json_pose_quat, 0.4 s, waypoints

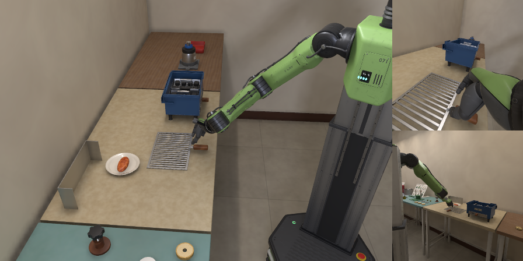R 333 -577 74, 21 -39 -90, -80 -60 7, 21, tips 15 21 124, 16 72 125, 6 43 73, -10 40 65. Base. Camera 1265 159 945, -65 -50 -57, -61 79 -1
{"arm": {"position": [0.333, -0.577, 0.074], "rotation": [0.130, 0.874, -0.430, 0.185], "gripper": 0.021, "thumb": [0.015, 0.021, 0.124], "index": [0.016, 0.072, 0.125], "middle": [0.006, 0.043, 0.073], "ring": [-0.010, 0.040, 0.065]}, "base": [0.000, 0.000, 0.000]}

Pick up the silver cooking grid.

{"arm": {"position": [0.334, -0.578, 0.074], "gripper": 0.029, "thumb": [0.015, 0.016, 0.125], "index": [0.015, 0.078, 0.126], "middle": [0.006, 0.044, 0.075], "ring": [-0.010, 0.040, 0.066]}}
